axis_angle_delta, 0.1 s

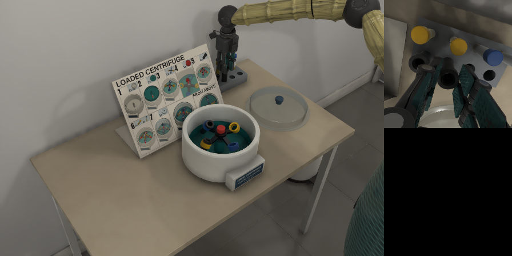R 938 -344 118, -1 0 -100, -23 -97 0, 27. Base. Camera 102 869 1146, 47 -56 -69, -76 -65 1

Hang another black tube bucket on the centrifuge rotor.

position: -0.4 0.6 4.7; rotation: 0.29 0.96 0.00 1.8; gripper: 0.0
base: 0.0 0.0 0.0
